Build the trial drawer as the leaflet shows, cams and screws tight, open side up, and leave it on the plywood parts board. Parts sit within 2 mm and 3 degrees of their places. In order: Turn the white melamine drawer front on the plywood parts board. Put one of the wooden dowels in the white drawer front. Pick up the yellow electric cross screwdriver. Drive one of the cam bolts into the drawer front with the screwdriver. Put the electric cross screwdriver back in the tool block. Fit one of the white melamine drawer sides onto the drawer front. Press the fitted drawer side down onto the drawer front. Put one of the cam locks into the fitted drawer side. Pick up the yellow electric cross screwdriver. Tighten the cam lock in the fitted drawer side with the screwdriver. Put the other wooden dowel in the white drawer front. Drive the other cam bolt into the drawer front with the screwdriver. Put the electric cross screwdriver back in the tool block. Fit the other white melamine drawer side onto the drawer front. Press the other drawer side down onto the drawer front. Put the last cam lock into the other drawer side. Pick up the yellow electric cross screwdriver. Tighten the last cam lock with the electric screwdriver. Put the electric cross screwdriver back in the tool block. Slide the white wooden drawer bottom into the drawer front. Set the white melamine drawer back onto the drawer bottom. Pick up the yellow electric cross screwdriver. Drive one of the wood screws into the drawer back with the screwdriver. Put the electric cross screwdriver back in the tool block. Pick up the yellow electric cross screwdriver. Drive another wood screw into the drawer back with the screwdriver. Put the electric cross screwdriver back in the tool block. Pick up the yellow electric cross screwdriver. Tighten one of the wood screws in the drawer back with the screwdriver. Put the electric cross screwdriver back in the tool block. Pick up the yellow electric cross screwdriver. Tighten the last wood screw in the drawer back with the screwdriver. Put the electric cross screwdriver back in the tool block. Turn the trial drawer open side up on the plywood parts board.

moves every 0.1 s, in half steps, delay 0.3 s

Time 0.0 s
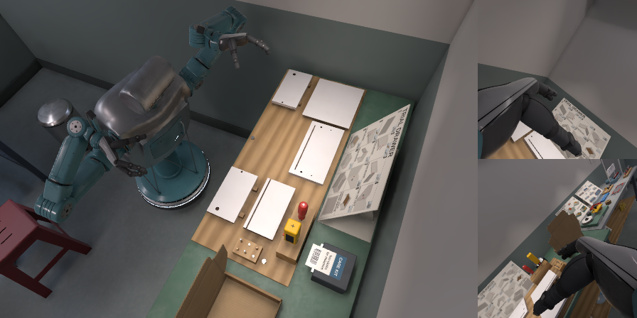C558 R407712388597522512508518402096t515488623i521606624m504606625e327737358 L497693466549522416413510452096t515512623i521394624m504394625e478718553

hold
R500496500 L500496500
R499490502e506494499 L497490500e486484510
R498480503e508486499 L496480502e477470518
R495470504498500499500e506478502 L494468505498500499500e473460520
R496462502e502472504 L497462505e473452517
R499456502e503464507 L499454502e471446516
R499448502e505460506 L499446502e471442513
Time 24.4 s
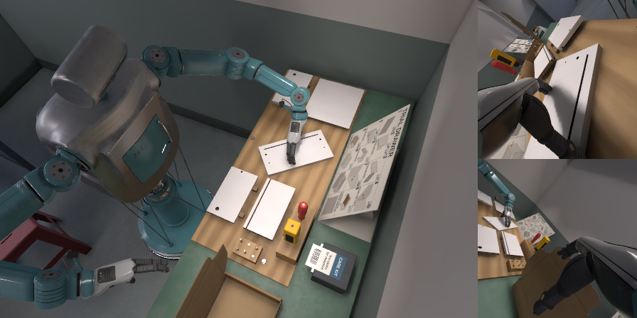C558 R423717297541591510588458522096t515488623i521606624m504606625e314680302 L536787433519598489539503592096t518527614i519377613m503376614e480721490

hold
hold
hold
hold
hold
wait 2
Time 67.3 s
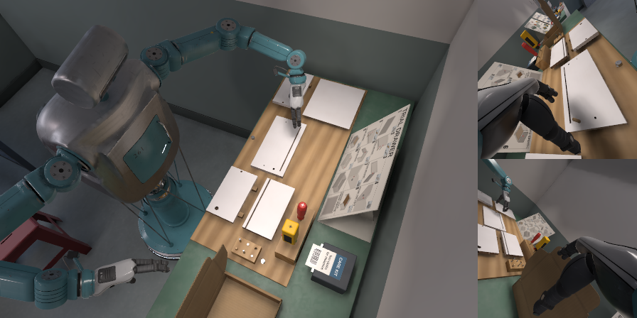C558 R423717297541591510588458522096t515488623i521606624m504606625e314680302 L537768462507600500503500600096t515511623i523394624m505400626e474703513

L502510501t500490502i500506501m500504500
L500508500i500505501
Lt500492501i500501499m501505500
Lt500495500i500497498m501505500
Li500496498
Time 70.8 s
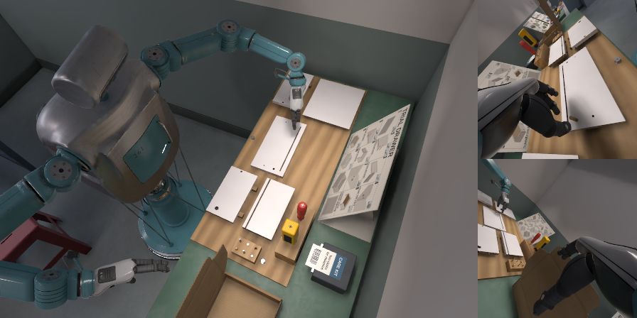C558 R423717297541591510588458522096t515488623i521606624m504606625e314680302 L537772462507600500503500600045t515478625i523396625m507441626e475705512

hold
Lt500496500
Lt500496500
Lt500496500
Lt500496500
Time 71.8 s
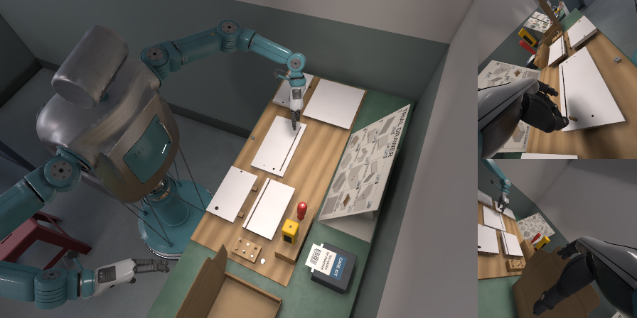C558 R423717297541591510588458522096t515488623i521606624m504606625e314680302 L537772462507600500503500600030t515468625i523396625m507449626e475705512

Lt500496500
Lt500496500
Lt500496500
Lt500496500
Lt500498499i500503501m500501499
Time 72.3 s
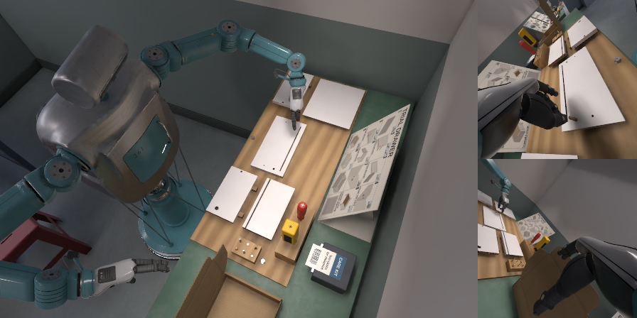C558 R423717297541591510588458522096t515488623i521606624m504606625e314680302 L537772462507600500503500600025t516462625i523396625m507449626e475705512

Lt501485494i500511502m499507496
Lt499497500i500504501m500501500
Li500503499
Li500500499
Li500502499
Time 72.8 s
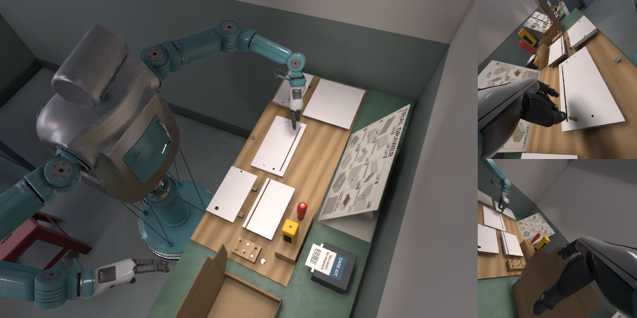C558 R423717297541591510588458522096t515488623i521606624m504606625e314680302 L537772462507600500503500600015t516456623i523403626m506450625e475705512

Li500504500
Li500505500
Li500505500
Li500505500
Li500505500
Li500505500
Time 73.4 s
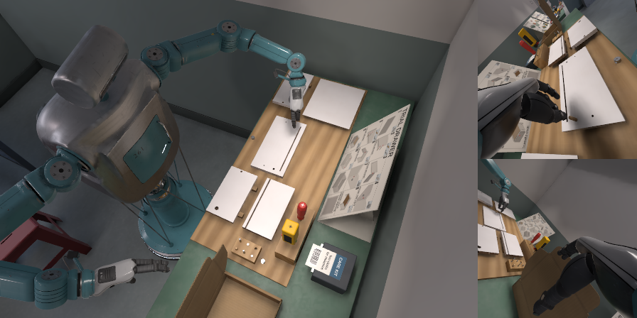C558 R423717297541591510588458522096t515488623i521606624m504606625e314680302 L537772462507600500503500600014t516457625i523408625m507449626e475705512

Li500505500
Li501505500
Li501505500
Li500505500
Li500505500
Li500505500
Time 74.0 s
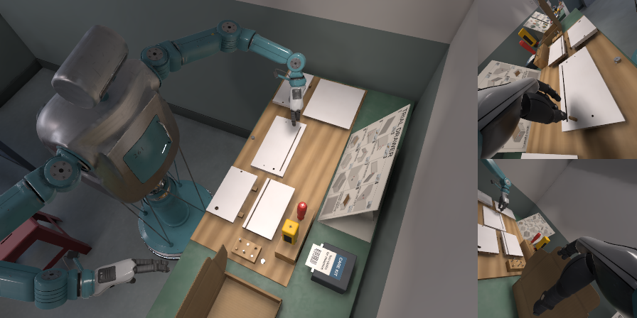C558 R423717297541591510588458522096t515488623i521606624m504606625e314680302 L537772462507600500503500600010t516457625i523416625m507449626e475705512

Li500505500
Li500505500
Li500505500
Li500505500
Li500505500
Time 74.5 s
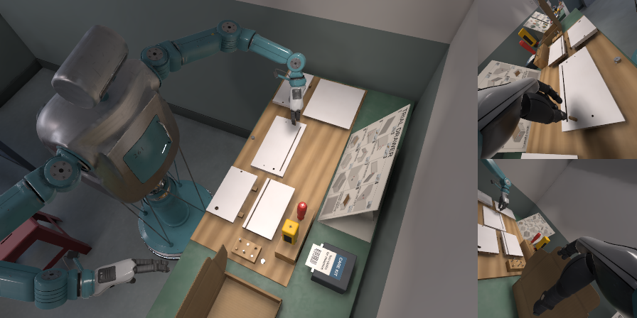C558 R423717297541591510588458522096t515488623i521606624m504606625e314680302 L537772462507600500503500600006t516457625i524423625m507449626e475705512

Lt499500499i500505500m500501499
Li500505500
Li500505500
Li500505500
Li500505500
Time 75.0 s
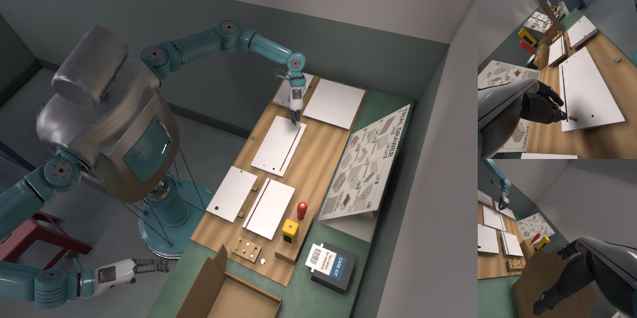C558 R423717297541591510588458522096t515488623i521606624m504606625e314680302 L537772462507600500503500600002t516457625i524431625m507449626e475705512

Li500505500
Li500506500
Li500506500
Li500506500
Li500506500
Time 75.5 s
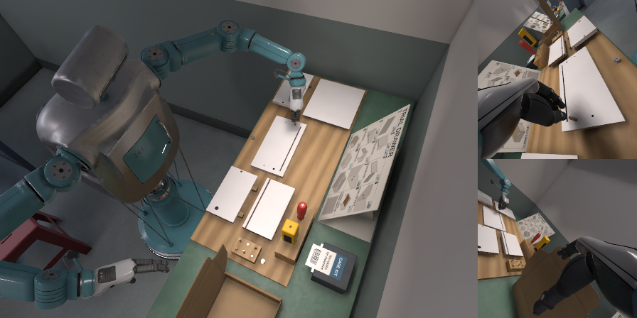C558 R423717297541591510588458522096t515488623i521606624m504606625e314680302 L537772462507600500503500600000t516458624i524438626m507449626e475705512

Li500506500
Lt500496499i499502499m500502499
L499508502i499501499
L499518504
L501520506i500501499m499502499
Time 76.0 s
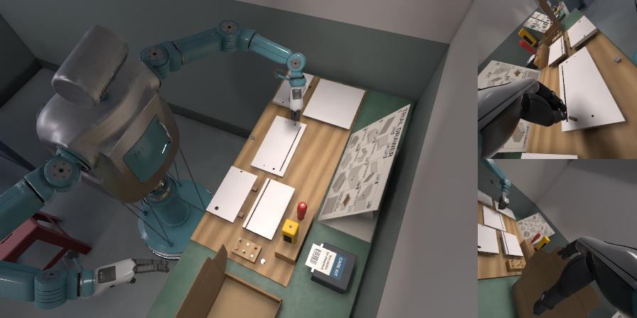C558 R423717297541591510588458522096t515488623i521606624m504606625e314680302 L537772462507600500503500600000t516458624i524446626m507449626e475705512

L500518503
L500514500
L501512498
L501510498
L500512500
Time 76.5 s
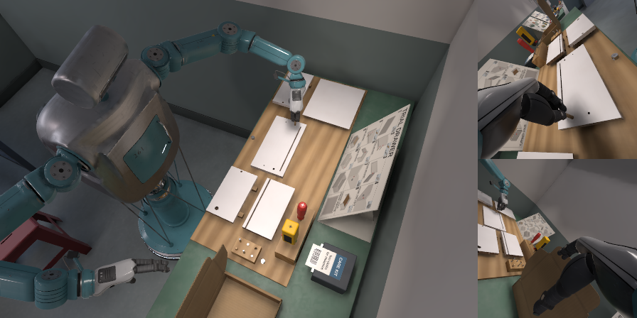C558 R423717297541591510588458522096t515488623i521606624m504606625e314680302 L537775463507600499503500600000t516457624i524446625m506449625e475706511

L499516502t501486494i498507497m500507496
L500520500t503469483i496515493m499515490
L500522500502502501500t506457470i494522488m497522485
L500524497t506459471
L500528497t506462473m498521486
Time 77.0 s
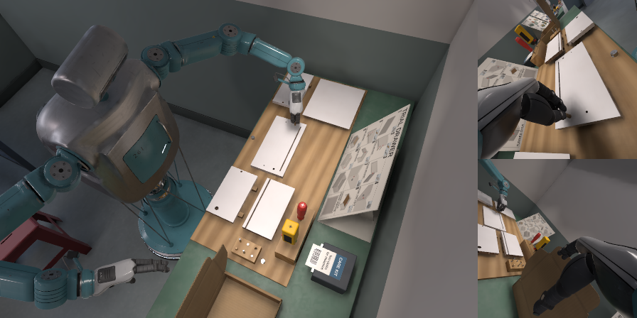C558 R423717297541591510588458522096t515488623i521606624m504606625e314680302 L537778463507600499503500600000t516456624i524447625m506450625e475708510

L499530494i494521489
hold
hold
L498524496
L498524496
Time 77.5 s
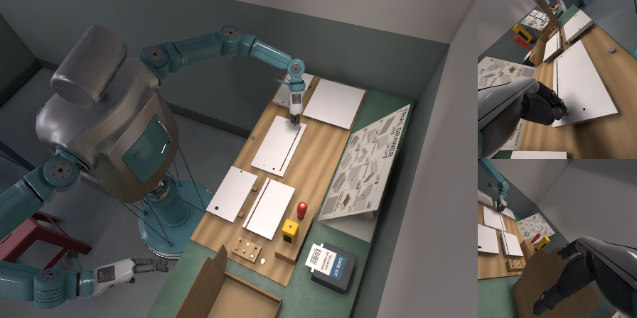C558 R422717297541590510588457522096t515488623i521606624m504606625e314680302 L537780464508600500503500600000t516450621i524448624m506453624e475709509

hold
hold
L498510496t506464474
L498500496t505471481i495517491m499515490
L498494496t502494495i498503497m500500497e502488501
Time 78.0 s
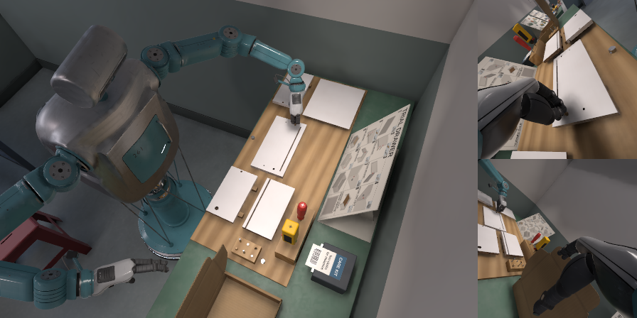C558 R422717297541590510588457522096t515488623i521606624m504606625e314680302 L537780464508600500503500600000t516449621i524448625m506453624e475709509

R500500500 L498490496500500500500t500517502i500491500m501485501
L500488497t499523503i500487501m501480503
L499488502
L502480501i500494501
L500470500i499498500
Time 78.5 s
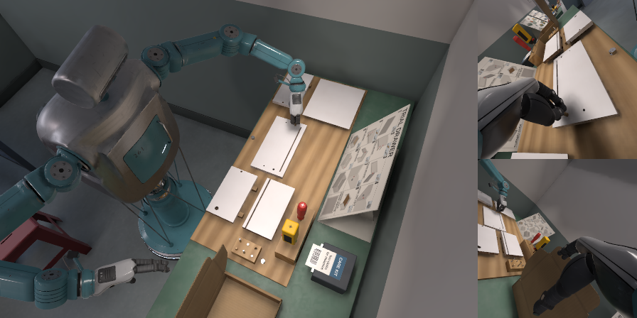C558 R423717297541591510588458522096t515488623i521606624m504606625e314680302 L537779463507600500504500600000t517450620i524444624m506452622e476707509

L500462500m500499500
L500460500
L500472500
hold
hold
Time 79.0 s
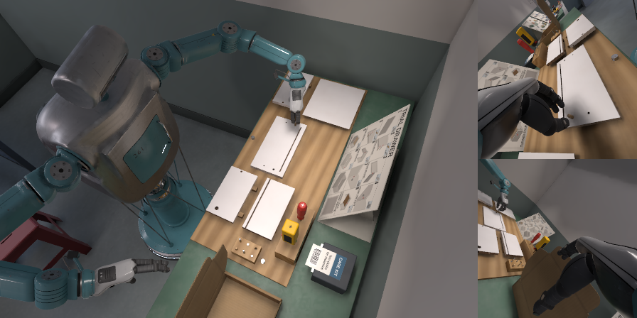C558 R423717297541591510588458522096t515488623i521606624m504606625e314680302 L537773463507600500504500600022t515472624i524435625m506435625e475705511

hold
Lt500501501i500498501
Lt500509502i500488502m500493501
Lt500523502i499474502m500480502
Lt500534499i498467499m499472502
Lt500532497i497471497m498471500
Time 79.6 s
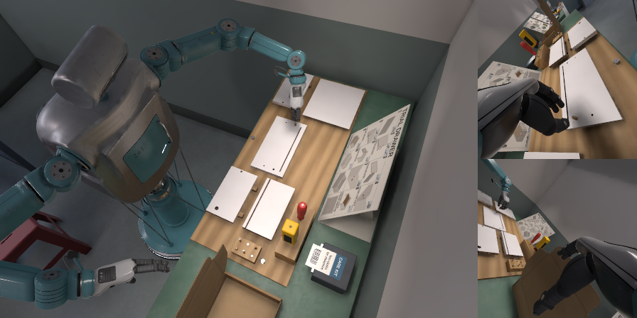C558 R423717297541591510588458522096t515488623i521606624m504606625e314680302 L537769463507600500504500600024t515473624i524433626m506435625e475704512

Lm498476498
Li499493498
hold
hold
hold
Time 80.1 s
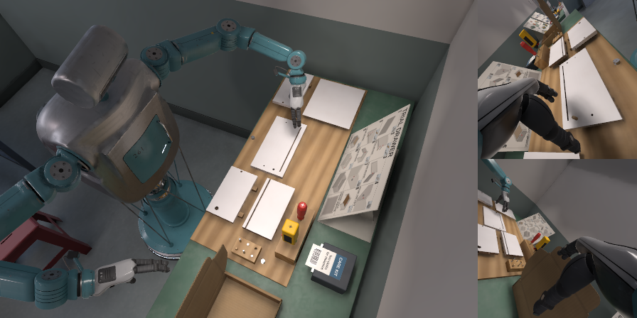C558 R423717297541591510588458522096t515488623i521606624m504606625e314680302 L537769463507600500504500600096t515510623i521395624m505398626e475704512

L499498492500502497500t500498501i500502501
L486492451499514492500t500489501i500510501m500506500
L473484407499528484500t500484501i500516501m500511500
L466480382498536482500t500488501m500511500e515494476
L466480380500538480500t500492501i500503500m500512500e523492465
L466482382500536480500t500497499i500502500m500505500e525496459
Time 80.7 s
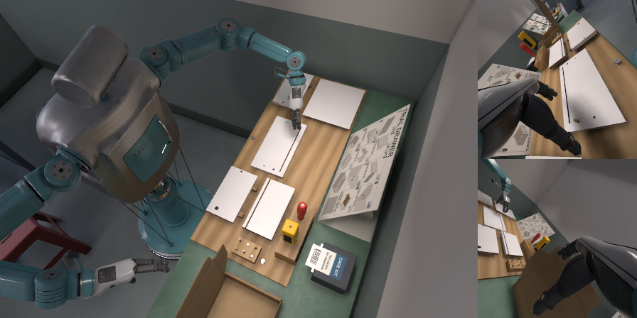C558 R423717297541591510588458522096t515488623i521606624m504606625e314680302 L536769459510600499508500600096t515510624i521397625m504395625e475704512

L466482382497536480500t500499498i500501500m500505500e525500451
L466480382497536480500t500496500i500510500m500504499e525502444
L468480384497536480500t500501500i500501500m500502500e525498437
L468482384496532478500t501490500i500506500m500503500e524496436
L466482382494526474500t500502499i500496500m500499500e520496438
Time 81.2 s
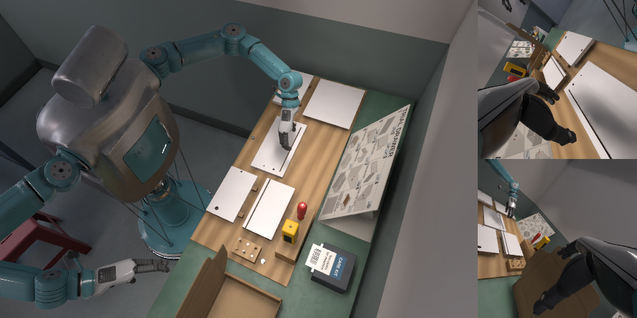C558 R423717297541591510588458522096t515488623i521606624m504606625e314680302 L528763427526596492540496592071t515496625i521410625m504409625e480703502

L465484384488512465500e515494452
L467484391482498460500e511488461
L469486406479490460500e508484464
L470488417478486465500t500501500
L471492423478486465500
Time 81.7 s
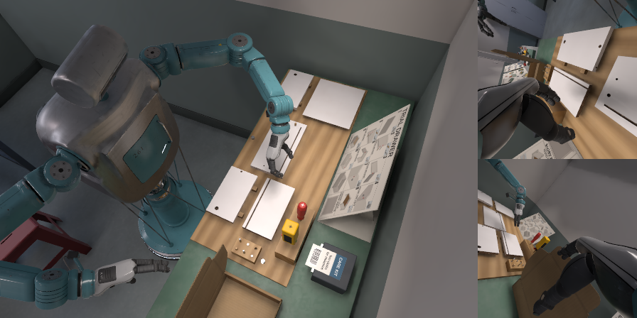C558 R423717297541591510588458522096t515488623i521606624m504606625e314680302 L520758395546587480559487580066t515493625i521413626m504411625e486701486

L472494419477486464500e493580455
L476492414476484461500e482602443
L475490408474480457500e471604423
L473488400470478452500e459598407
L471490396470478452500
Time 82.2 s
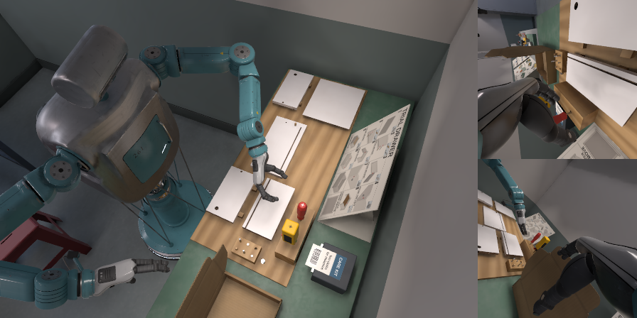C558 R423717297541591510588458522096t515488623i521606624m504606625e314680302 L513754371574562473545485588070t515496624i521411626m504411625e487707475

L471490396470478452500
L474492405475480455500
L478496420478484462500
L488498452486490475500
L494502484
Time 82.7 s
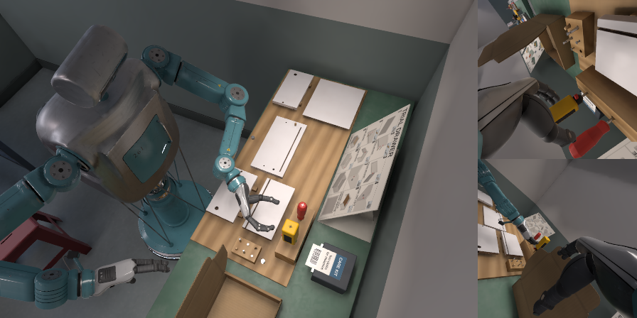C558 R423717297541591510588458522096t515488623i521606624m504606625e314680302 L507750345596520478524493597070t515496624i521411626m504411625e475731450

hold
hold
hold
hold
hold
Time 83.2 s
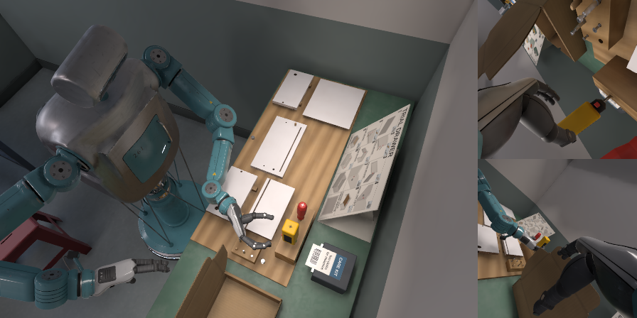C558 R423717297541591510588458522096t515488623i521606624m504606625e314680302 L504748333599500485515500599070t515496624i521411626m504411625e465736436

L503502502
hold
hold
hold
L543500494500502500500e512482497
L586502486500506500500e520470490
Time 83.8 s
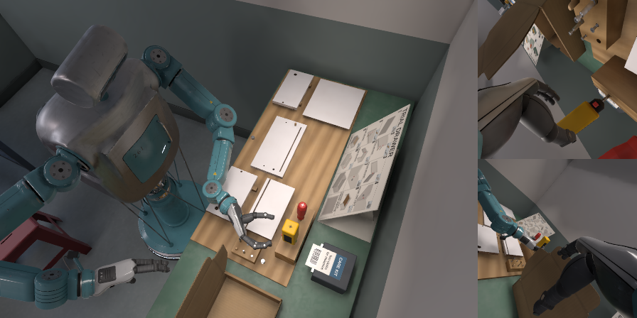C558 R423717297541591510588458522096t515488623i521606624m504606625e314680302 L504748334599500485515500599070t515496624i521411626m504411625e465736436

L604500481500506500500e512466479
L594502481e503464468
L578500484e500460463
L560500489
L533498492
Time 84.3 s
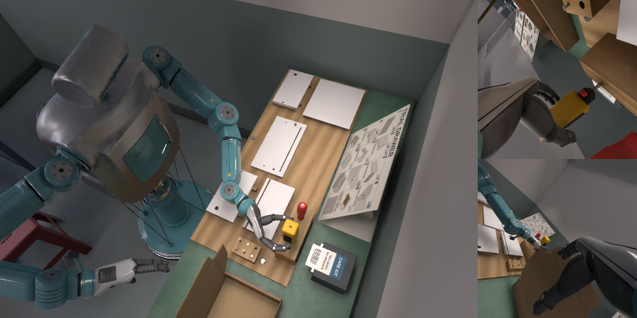C558 R423717297541591510588458522096t515488623i521606624m504606625e314680302 L521749331598500482518500598070t515496624i521411626m504411625e468732434

L510500497
hold
hold
hold
hold
